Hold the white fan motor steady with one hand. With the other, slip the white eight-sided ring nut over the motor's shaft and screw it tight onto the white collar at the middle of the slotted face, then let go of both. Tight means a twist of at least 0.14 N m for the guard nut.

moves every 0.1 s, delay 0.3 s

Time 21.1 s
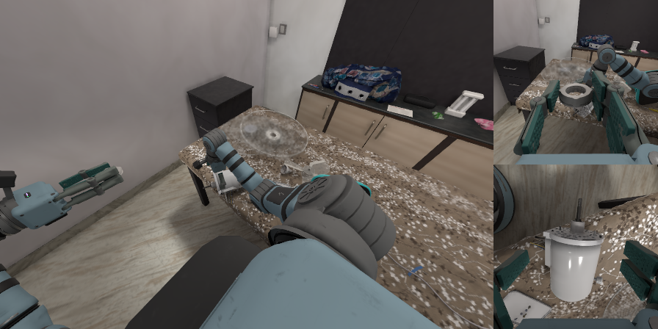C548 R471646364490598517458481589120e517614317 L414583316558516580582490443045e421601235

R504501501501502497500
hold
hold
R502512505493499498500
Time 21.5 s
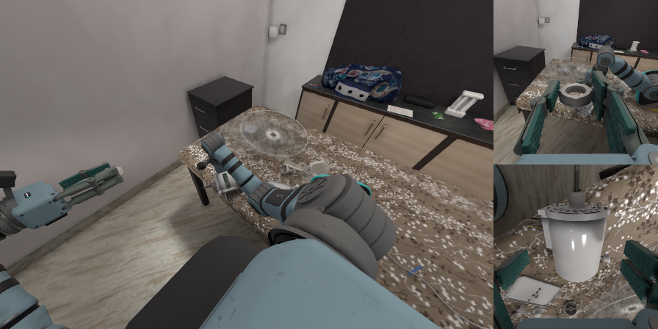C548 R478647366505597523467480592120e516615315 L414583316558516580582490443045e421601235

R503524510486499497500
R503528511483499497500
R503524510486500498500
R503520506491500499500
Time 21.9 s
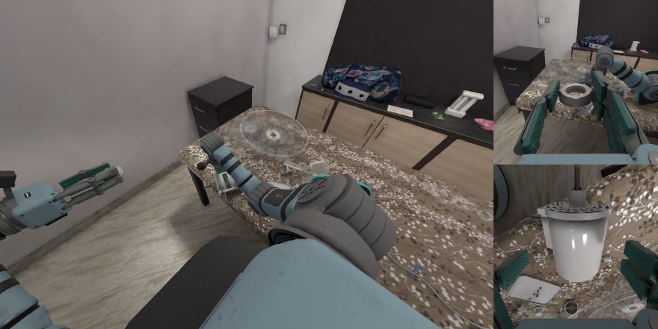C548 R478649367507598520466484593120e514614317 L414582316558516580582490443045e421601235

R502516502496500501500
R502515500499500503500
R502516500500500503500
R502516500500500503500
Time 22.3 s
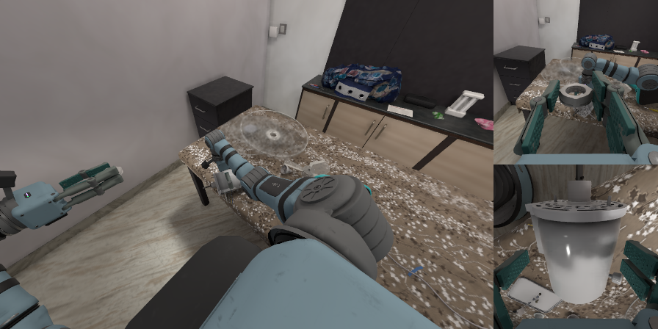C548 R480660370512599498466506594120e510606324 L414583316558516580582490443045e421601234

R501514500
R501508500
hold
hold
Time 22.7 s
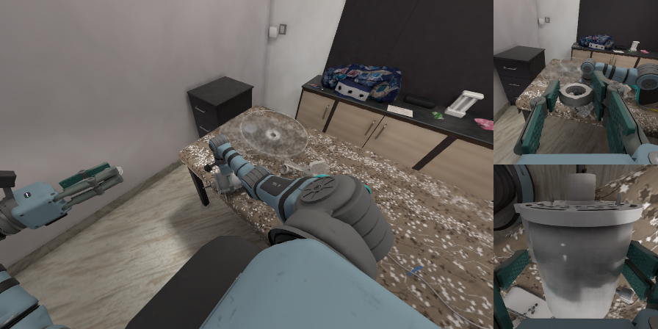C548 R480667371508600496466506594120e511606324 L414582316558516580582490443045e421601235

hold
hold
R500500500500500501460
R500500500500500501460
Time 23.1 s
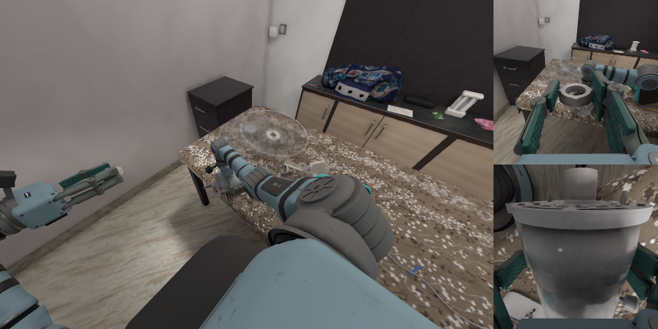C548 R480669371508600497466506594120e511606324 L414583316558516580582490443045e421601235

R500500500500500500460
R500500501501500500460
R500500501500500500490
R500500501500500500490
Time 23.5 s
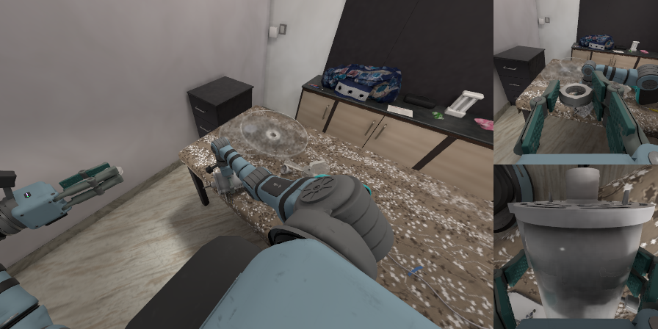C548 R480669370507600496465506594111e512607324 L414583316558516580582490443045e421601235

R501496502501500500490
R503489503
R504481503
R504476502500500500500
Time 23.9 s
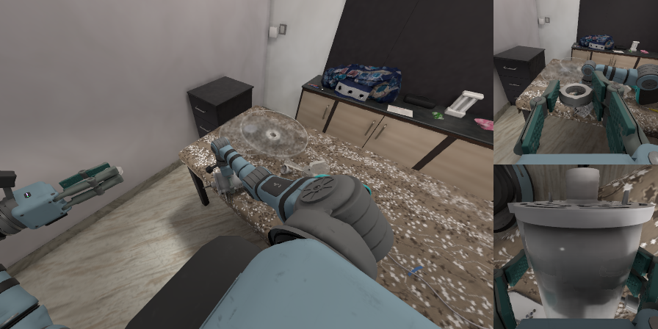C548 R481669370507600496465506594111e512606324 L414583316558516580582490443045e421601235

R504472502
R503476502
R502483501
hold
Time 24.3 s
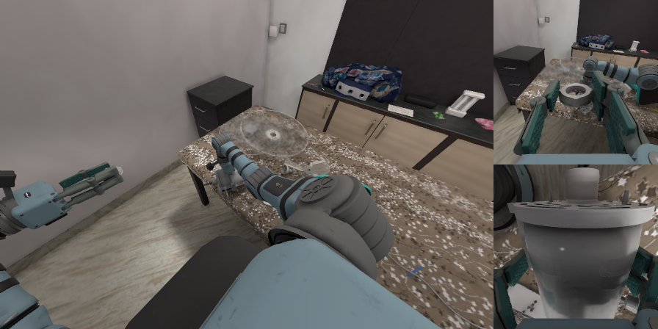C549 R483663371507600496465506594111e514607323 L414583316558516580581490443045e421601234

hold
hold
hold
hold
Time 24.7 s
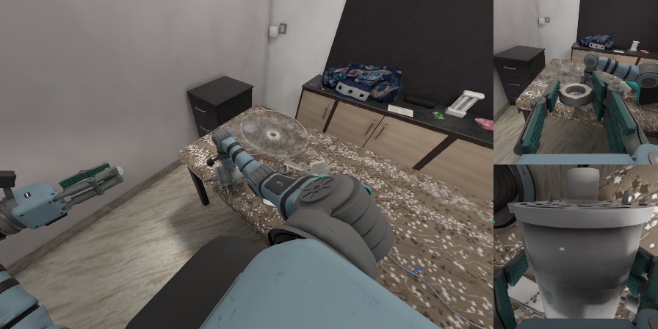C549 R483659372507600496465506594111e515606325 L414583316558516580582490443045e421601234

hold
R500493499
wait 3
R486492492500500506500 L503494495501500497500
R472490485500499511500 L505489493501500495500
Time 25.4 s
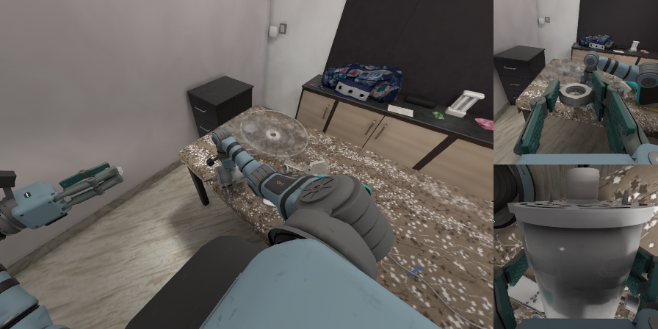C549 R483659372507600497465506594111e515606325 L414583316558516580582490443045e421601234

R464487479500499514500 L506486491502501494500
R461486475499499516500 L506486490502501493500
R462483473498498516500 L506488490502501493500
R463482471497498516500 L506490492502501495500
